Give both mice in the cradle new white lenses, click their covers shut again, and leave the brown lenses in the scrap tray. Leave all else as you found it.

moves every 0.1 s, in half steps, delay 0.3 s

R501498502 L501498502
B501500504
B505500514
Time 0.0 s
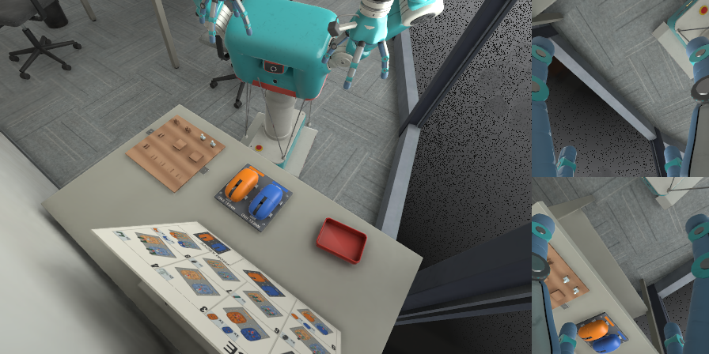C558 R473595433501600500592499461126t500427623i572500623m500572623r428500623e441573489 L557596389500600500407500538126t500573623i573500623m500427623r427500623e602578434

B511500529
B515501543
R502498499 L502498499 B519503553
R502498499 L503498500 B523505559
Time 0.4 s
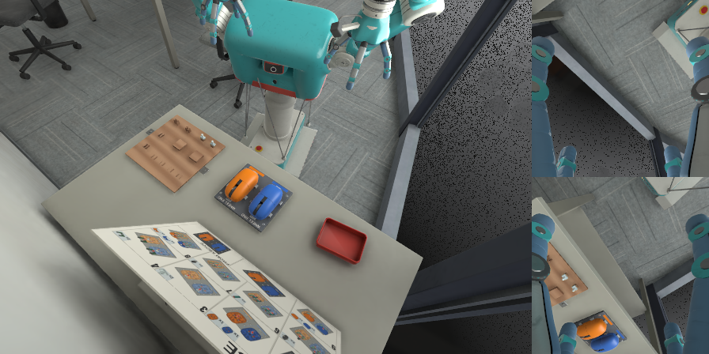C558 R476595429501600499594499465126t500427623i572500623m500572623r428500623e441573484 L561596389500600500406500534126t500573623i573500623m500427623r427500623e604578435

B526507557
R502498499 B527510552
B527512549
B526514546
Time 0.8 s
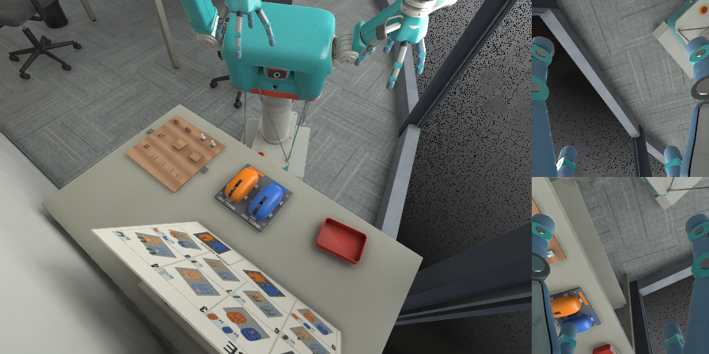C558 R493595412501600500599499486126t500427623i572500623m500572623r428500623e447573458 L584596391499600500401500513126t500573623i573500623m500427623r427500623e616578446

B525517540
B523519533
B520520523
B515522510
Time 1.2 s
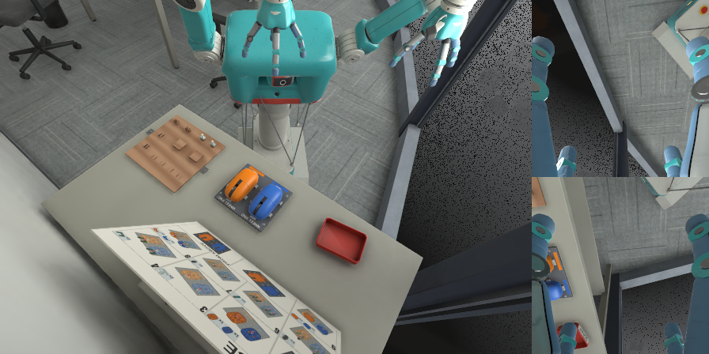C558 R509595399501600500600499505126t500427623i572500623m500572623r428500623e454573438 L603596396500600500400500494126t500573623i573500623m500427623r427500623e623578454

L498496501 B509523496
R496496505 B506524482
B512524472
B524523457
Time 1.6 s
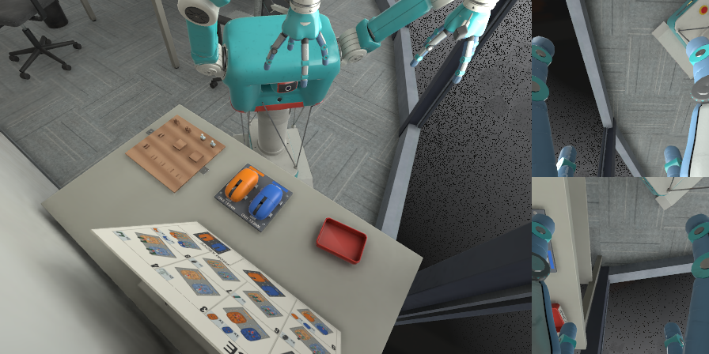C558 R521595390500600500599500516126t500427623i572500623m500572623r428500623e463573421 L614597397500600500401499483126t500573623i573500623m500427623r427500623e628578460

L500502493 B536521433
R495500493 B544519416
L496496498 B548516408
R498498501 L499496498 B549512410
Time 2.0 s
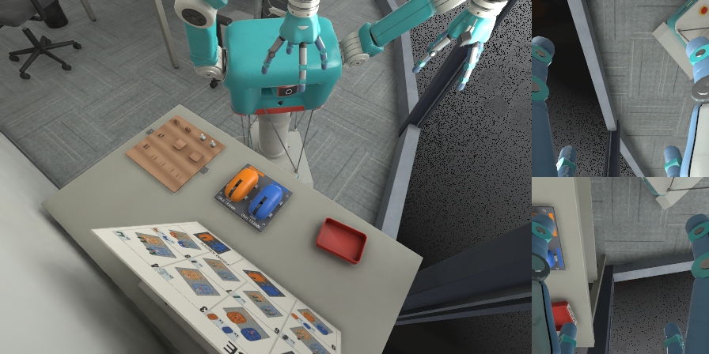C558 R516595381501600500599499511126t500427623i572500623m500572623r428500623e460573414 L610596383500600499401500488126t500573623i573500623m500427623r427500623e628578444

B546510416
L498498501 B538507427
B526505443
L501494509 B513504462
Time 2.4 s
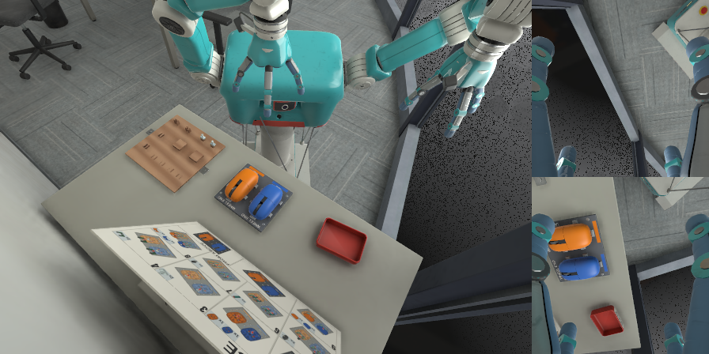C558 R501595365501600500600499494126t500427623i572500623m500572623r428500623e453573408 L594596351500600500400500505126t500573623i573500623m500427623r427500623e622578413

L501494509
R505496504
L506498501
hold
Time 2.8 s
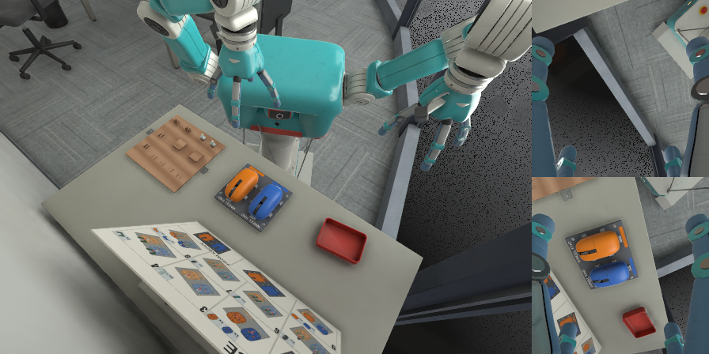C558 R489595359501600500598499482126t500427623i572500623m500572623r428500623e446573407 L580596334500600500401500517126t500573623i573500623m500427623r427500623e615578388

L501498502
hold
hold
hold
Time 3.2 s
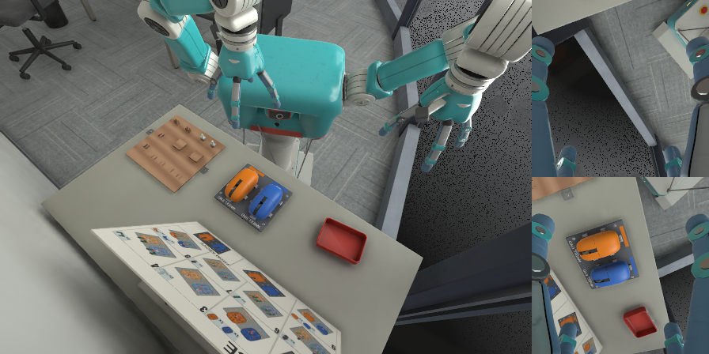C558 R490595358501600500598499482126t500427623i572500623m500572623r428500623e446573407 L580596334500600500401500517126t500573623i573500623m500427623r427500623e615578387

hold
Li504500498r496500498
Li511500494r489500494
Li516500491r484500491
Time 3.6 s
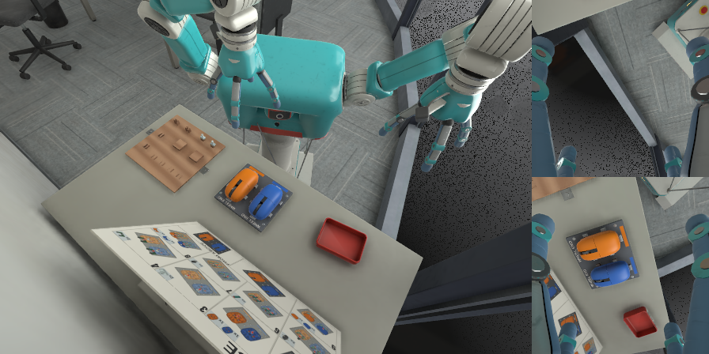C558 R490595358501600500598499482126t500427623i572500623m500572623r428500623e446573407 L580596334500600500401500517126t500573623i573500623m500427623r427500623e615578387

Li519500488r481500488
hold
Li509500493r491500493
hold
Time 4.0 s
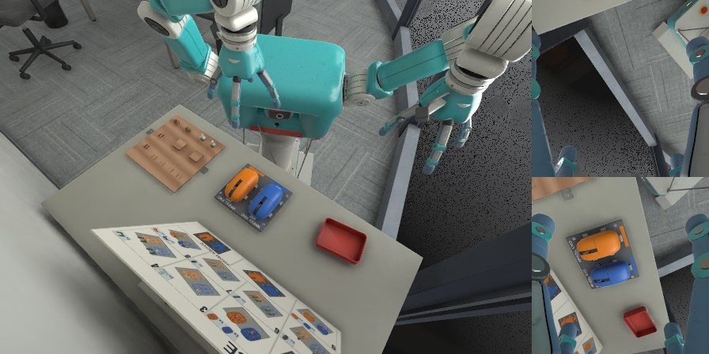C558 R490595359501600500598499482126t500427623i572500623m500572623r428500623e446573407 L580596334500600500401500517126t500573623i587500615m500427623r413500615e615578387

hold
hold
Ri504500498r496500498
Ri512500494r488500494
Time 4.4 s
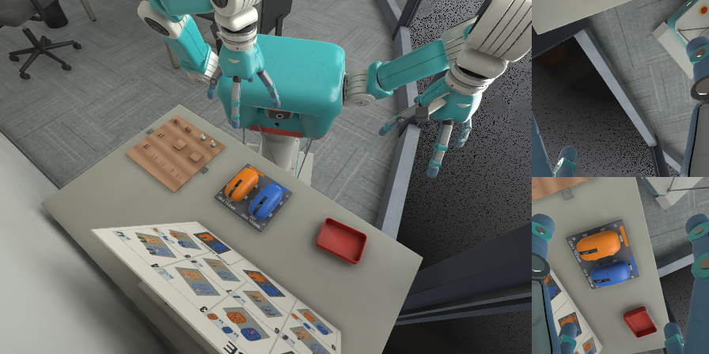C558 R490595359501600500598499482126t500427623i572500623m500572623r428500623e446573407 L580596334500600500401500517126t500573623i596500609m500427623r404500609e615578387

Ri512500494r488500494
Ri518500489r482500489
Ri515500489r485500489
Ri510500492r490500492
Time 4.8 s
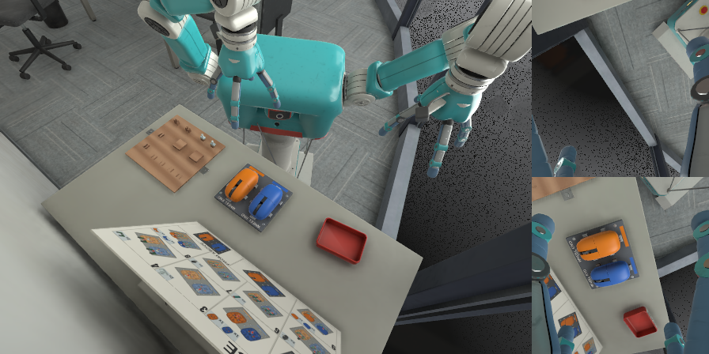C558 R490595359501600500598499482126t500427623i581500619m500572623r419500619e446573407 L580596334500600500401500517126t500573623i596500608m500427623r404500608e615578387

Ri506500495r494500495
hold
R500500500500502500500t500504500m500496500 L495500503500502500500t500496500m500504500
R497520485500512500500t500512500m500488500e489512484 L471512511500518500500t500488500m500512500e503508491
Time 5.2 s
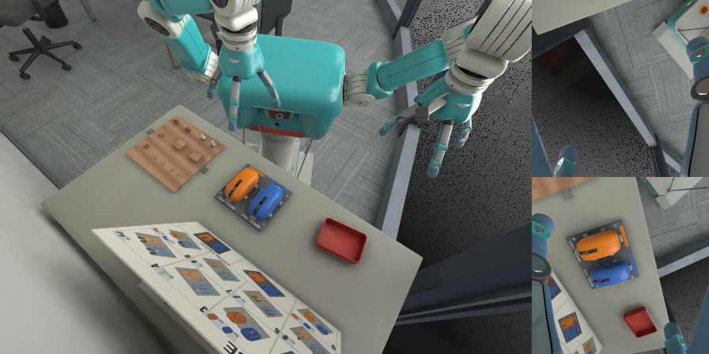C558 R490595359501600500598499482126t500427623i594500610m500572623r406500610e446573407 L580596334500600500401500517126t500573623i596500608m500427623r404500608e615578387

R492544467500522500500t500512500e478526464 L441526517500536500500t500488500m500512500e499510484
R488560455500528500500t500510500m500490500e475532461 L420536519500546500500t500490500m500511500
R486564451500532500500t500507500m500490500 L409540524500552500500t500493500m500511500
R487566450498534501500t500505500m500489500 L406542526500556500500t500494500m500511500
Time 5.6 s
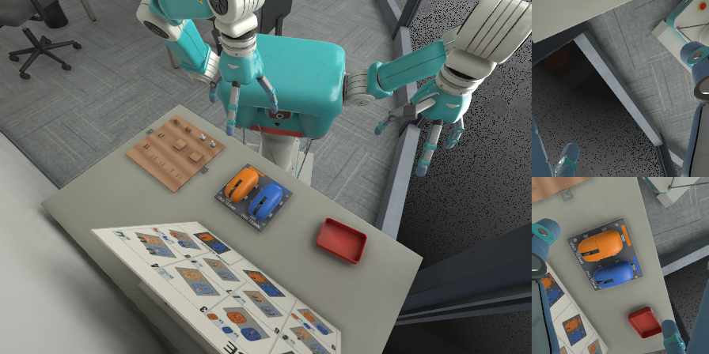C558 R489600355501600500596499473112t500437624i597500608m500563624r403500608e443576403 L574600336500600500405500530112t500563623i596500608m500437624r404500608e615579385

R487566450498534501500t500505500m500489500 L406544526500556500500t500495500m500511500
R490562454500532500500t500506500m500489500 L405544525501556502500t500495500m500511500e459496480
R491552462500526500500t500507500m500496500 L406544526501556502500t500493500m500511497
R495532479500516500500t500508500m500496500 L406542526500556500500t500492500m500512493
